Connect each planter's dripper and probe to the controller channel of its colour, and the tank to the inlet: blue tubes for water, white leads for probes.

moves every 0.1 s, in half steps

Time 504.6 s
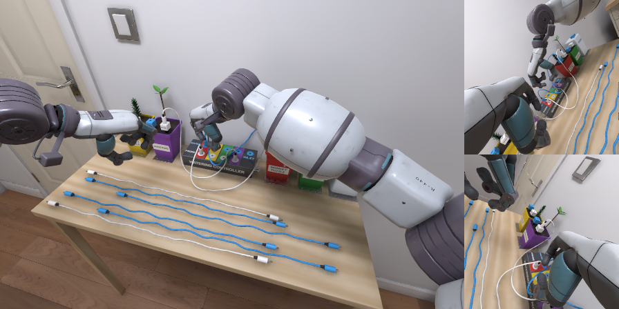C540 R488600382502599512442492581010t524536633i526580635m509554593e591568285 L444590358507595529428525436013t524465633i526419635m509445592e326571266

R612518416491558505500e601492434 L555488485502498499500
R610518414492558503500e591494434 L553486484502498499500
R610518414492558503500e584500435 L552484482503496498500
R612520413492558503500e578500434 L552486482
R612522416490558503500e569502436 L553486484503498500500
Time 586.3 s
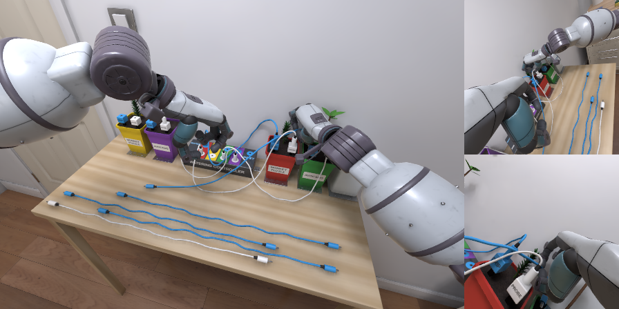C540 R560597400505577564480438576000t527547634i533567636m509554588e625598251 L488581346500600500418500442013t524465633i526418635m509446593e359554302

Rm500500496
Rm500500496
Rm500500496
Rm500500496
Rm500500496
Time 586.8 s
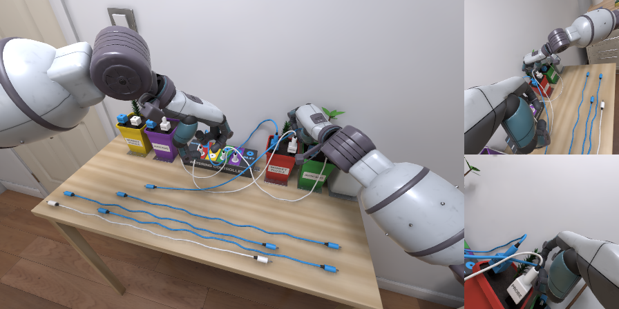C540 R560597400505577564480438576000t527547634i534566636m509554581e625598251 L488581346500600500418500442013t524465633i526418635m509446593e359554302

Rm500501497
hold
Rm500502499
R501492494
R500482487
R498468478e513480490
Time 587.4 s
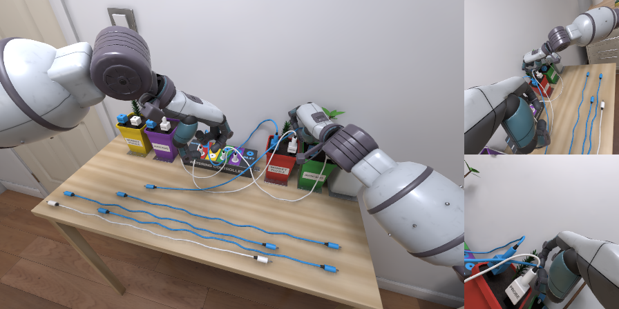C540 R560594398505577564480438576000t527547634i534566636m509556579e625597251 L488581346500600500418500442013t524465633i526418635m509446593e359554302

R496460472e516476488
R498452474e512474493
R497452477e511476494
R498450484e507470499
R497448487
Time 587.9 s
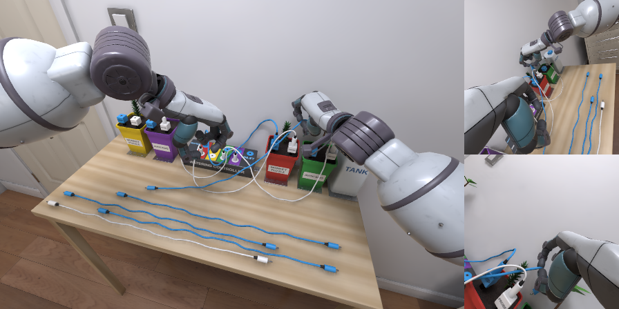C540 R560583392505576564480438576000t526548634i534566636m509556579e628591249 L488581346500600500418500442013t524465633i526418635m509446593e359554302

R497448487
R497450487
R498458491
R499468496
hold
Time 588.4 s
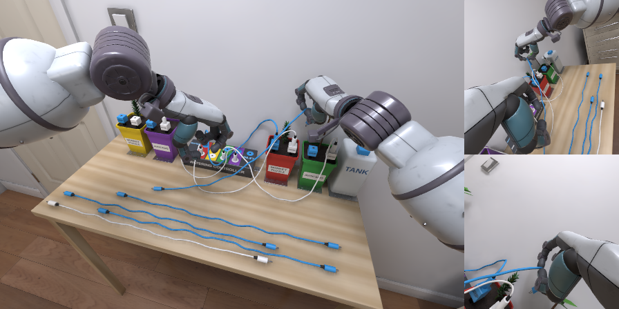C540 R559572390505576564480438576000t526548634i534566636m509556579e629586250 L488581346500600500418500442013t524465633i526418635m509446593e359554302

R500494500
hold
hold
hold
hold
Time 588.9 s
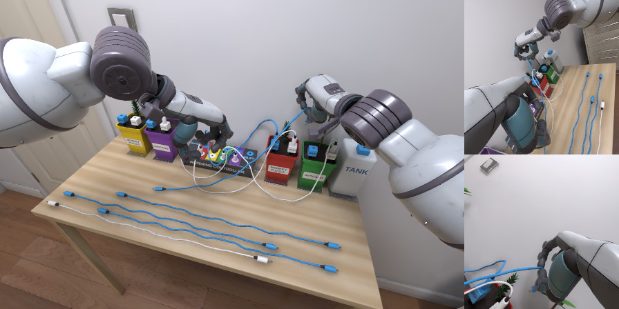C540 R559572390505576564480438576000t526548634i534566636m509556579e629585250 L488581346500600500418500442013t524465633i526418635m509446593e359554302

hold
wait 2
R496500482498502501500
R492500463494506502500
R485500441488510504500e513486485
R481500426485512504500
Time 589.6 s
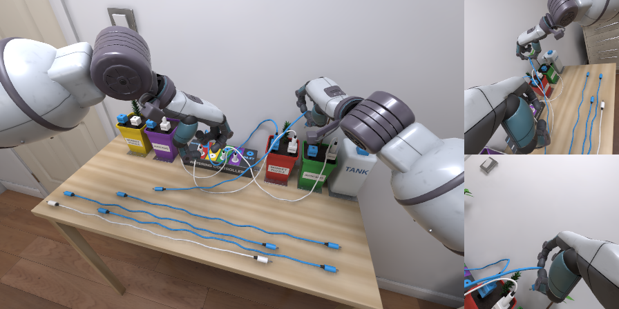C540 R558572384506579561484440579000t526548634i534566636m509556579e630585248 L489581346500600500418500442013t524465633i526418635m509446593e359554302

R479500418484512505500
R478502416482512506500
R480506416482512506500e510482487
R487512419481512505500e510482487
R500524422479514506500e516488478
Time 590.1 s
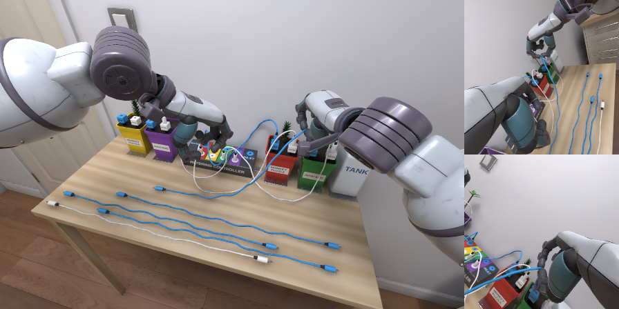C540 R553574362508587549495451587000t526548634i534566636m509556579e634582244 L488581346500600500418500442013t524465633i526418635m509446593e359554302

R513538429479514506500
R529550442481514508500
R538560455482512506500
R545564463484512505500
R547566466484510505500e523510452
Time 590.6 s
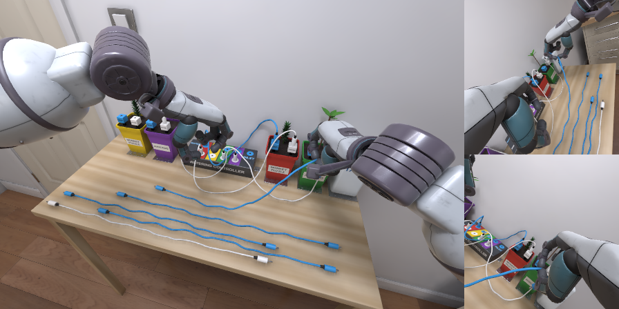C540 R560587347507593535508465593000t526548634i534566636m509556579e638584234 L488581346500600500418500442013t524465633i526418635m509446593e359553302

R548564468484510505500
R548564468485510504500
R545570470488510504500
R540574474488508504500
R532578480490506503500e512516463
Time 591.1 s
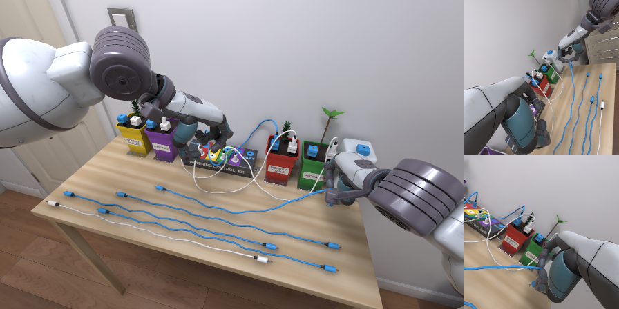C540 R572605339506597523517476596000t526548634i534566636m509556579e643588222 L488581346500600500418500442013t524465633i526418635m509446593e359553302

R525582486494504502500e510518464
R517586492e505522471
R511582494
R506566498
R504542499
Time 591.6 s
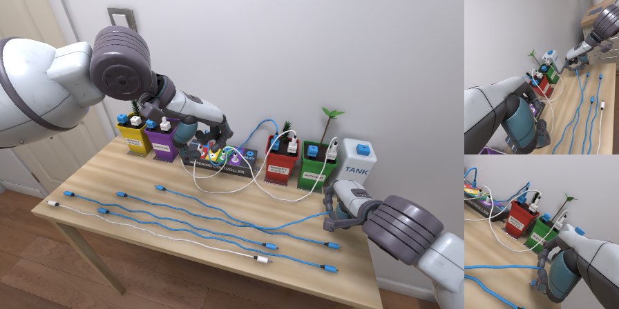C540 R576625337505598521519479596000t526548634i534566636m509556579e645594215 L488581346500600500418500442013t524465633i526418635m509446593e359554302

R503520500
hold
hold
hold
hold
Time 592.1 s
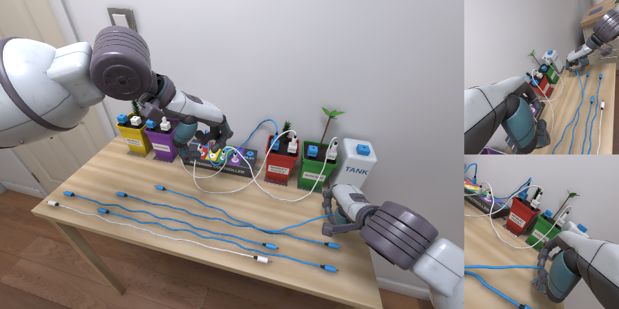C540 R576627337505598521519479596000t526548634i534566636m509556579e645595214 L488581346500600500418500442013t524465633i526418635m509446593e359554302

R491504505
R480510510
R469516516
R466520519
R464524518
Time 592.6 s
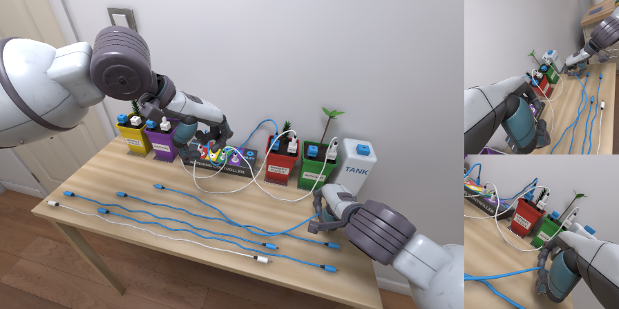C540 R570630340505598521519479596000t526548634i534566636m509556579e642598219 L488581346500600500418500442013t524465633i526418635m509446593e359554302

R465526517e483516534
R464528515
R465526514
R472524509
R479516506
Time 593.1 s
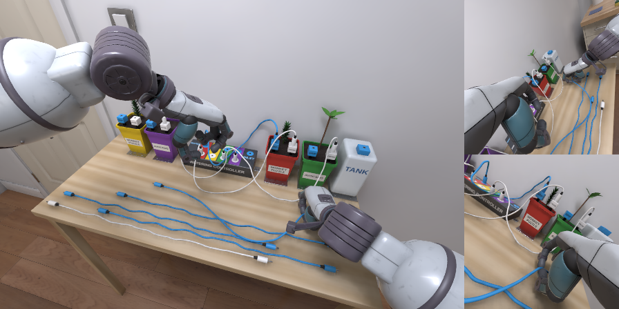C540 R562637343505598521519479596000t526548634i534566636m509556579e638603227 L488581346500600500418500442013t524465633i526418635m509446593e359554302

R490508503
hold
hold
R500500500
hold
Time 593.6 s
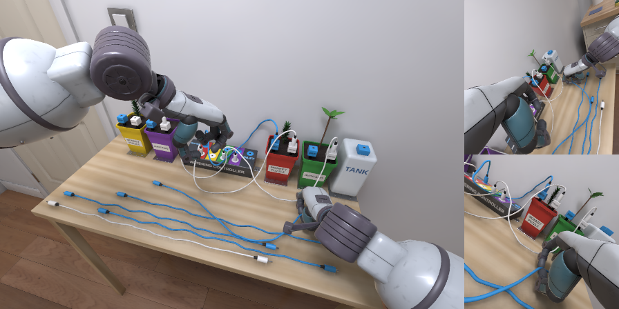C540 R561638344505598521519479596000t526548634i534566636m509556579e637604228 L488581346500600500418500442013t524465633i526418635m509446593e359554302

hold
hold
R499502493497494500500
R498502484494484499500
R497502477492476499500
R498502471490470497500
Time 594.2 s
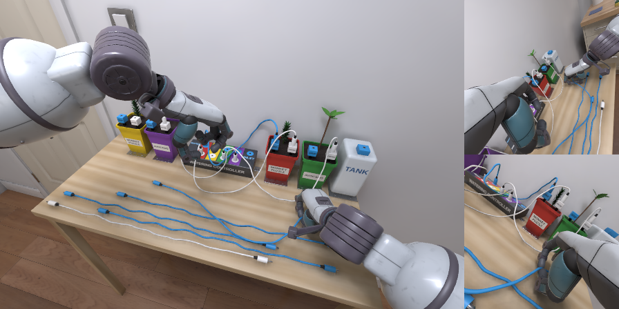C540 R561638341504598518510482598000t526548634i534566636m509556579e639602225 L488581346500600500418500442013t524465633i526418635m509446593e359554302

R500504467489468499500
R504504466489468499500e521470466
R510502467490468500500
R514500466490468500500
R513500472490474500500
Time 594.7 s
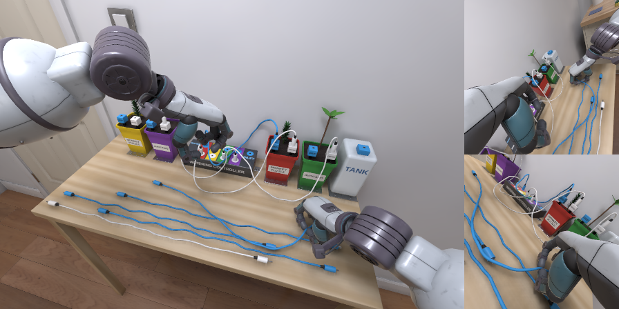C540 R562639332503599510482490598000t526548634i534566636m509556579e644596217 L488581346500600500418500442013t524465633i526418635m509446593e359554302

R510500480493482501500
R505502491496490501500
hold
hold
R500500500
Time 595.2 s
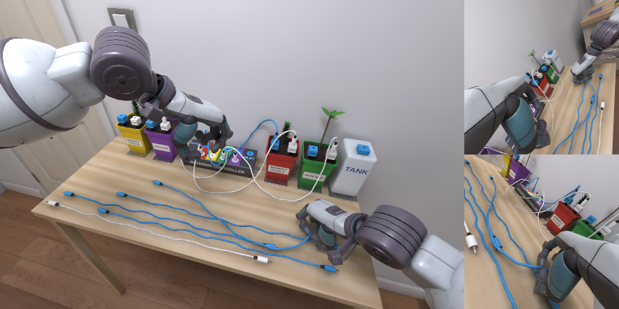C540 R563639329502600507473494596000t526548634i534566636m509556579e645594214 L488581346500600500418500442013t524465633i526418635m509446593e359554302

hold
Rt499509495i496491494m500499501
R500502500t498500497i494502497m500499506
Rt498489500i493513499m500500507
Rt499485502i496516500m500498510
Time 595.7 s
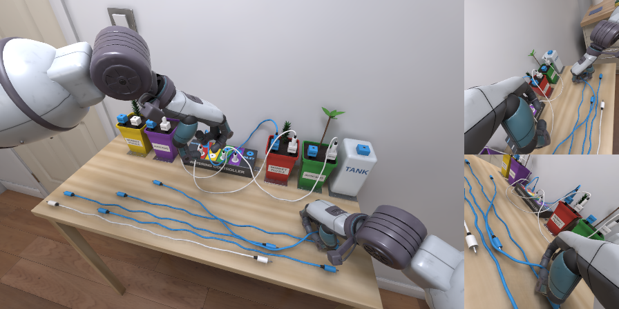C540 R563639329502600507473494596000t524546632i528570635m509555583e645594214 L488581346500600500418500442013t524465633i526418635m509446593e359554302

Rt500484503i497516500m500499509
Rt500492500i499508500
Rt500498499i499502500
Ri500499500
hold
R500502500
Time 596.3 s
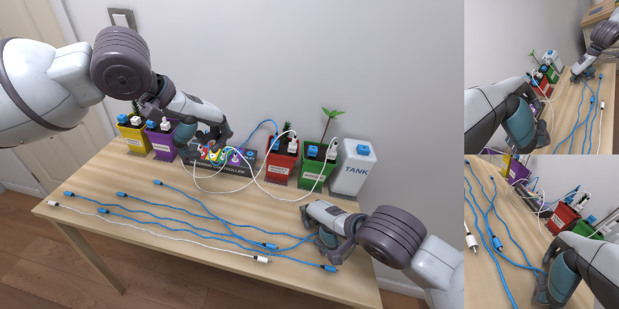C540 R563639329502600507473494596016t524532634i525584635m509554592e645594214 L488581346500600500418500442013t524465633i526418635m509446593e359553302

hold
hold
R500502500
hold
hold
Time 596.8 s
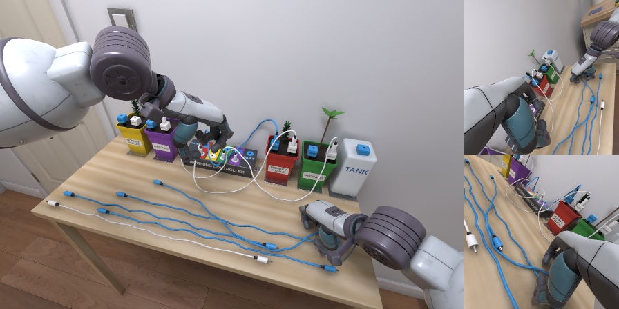C540 R563640329502600507473494596016t524532634i525584635m509554592e645594214 L488581346500600500418500442013t524465633i526418635m509446593e359554302

hold
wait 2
R500488500t500503500i500497500
R502474499500502500500t500501500i500499500
R507462499500512500500t501504499i501496499m500500498
R513460497498526501500t500501499i500498500m500500501
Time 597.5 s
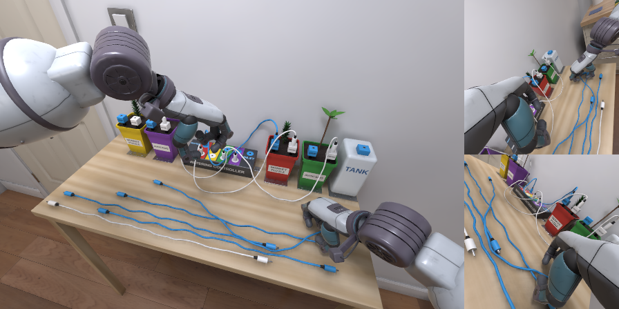C540 R564635329502600507476494597013t524534633i526582635m509554592e645593214 L488581346500600500418500442013t524465633i526418635m509446593e359554302

R517470499496536501500m500500501e500486513
R520482500494542502500t500504499i500496499m500500498
R522490498494544502500t500501500i500499500m500501500
R522494498497544502500t500502500i500498500
R522496498496544501500t500499501i500502501m500500502
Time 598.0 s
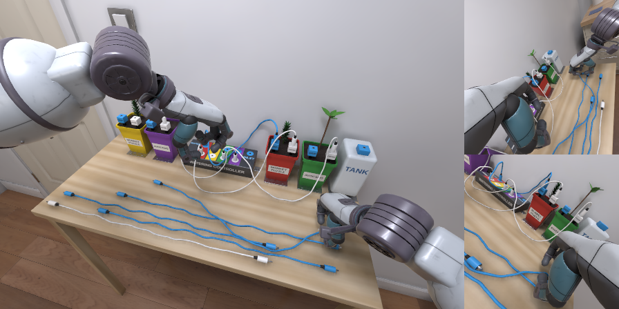C540 R569630329501600503512497599009t524537633i526579635m509555592e644592217 L488581346500600500418500442013t524465633i526418635m509446593e359554302

R520496497496544501500
R520494497496544501500
R522494498496544501500e491500525
R522496498496544501500e489496529
R522496498496544501500
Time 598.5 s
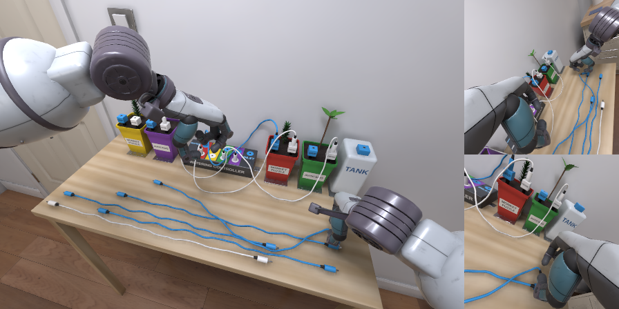C540 R574629328499600500549501587010t524537633i526580635m509554593e642592223 L488581346500600500418500442013t524465633i526418635m509446593e359553302

R523498497494544502500
R523496497494544502500
R517496499496536501500
R512498499497526500500
R507500499497514500500
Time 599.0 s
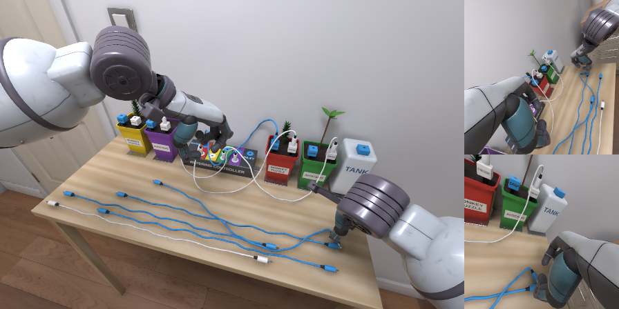C540 R579628327496600497574505567010t524537633i526580635m509554593e640593229 L488581346500600500418500442013t524465633i526418635m509446593e359553302

hold
R500500500499500498500
hold
hold
R500506500503510500500
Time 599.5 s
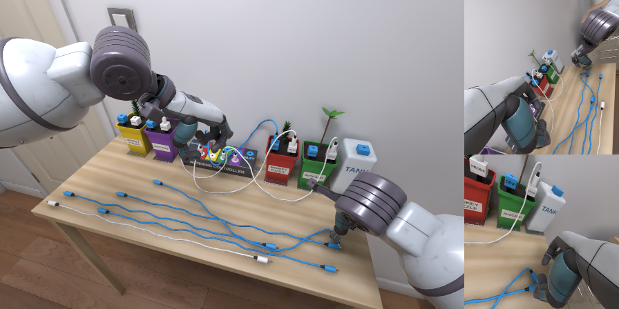C540 R579628327496600497576505565010t524537633i526580635m509554593e639594229 L488581346500600500418500442013t524465633i526418635m509446593e359553302

R502512499507522502500e498506504
R502518499511530504500
R503518498511534504500
R500522497512538503500
R500526497512538503500e493512508
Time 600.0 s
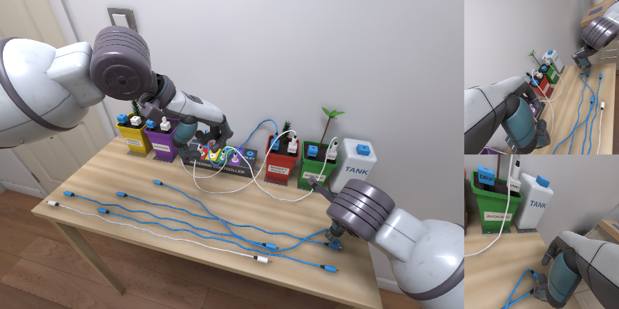C540 R580632327493600507590503544010t524537633i526580635m509554593e638598231 L488581346500600500418500442013t524465633i526418635m509446593e359554302

R499536498511532504500e496496508
R502540499508524504500e497502502
R502538499504514502500e496512501
R502526499e497510500
R501514494
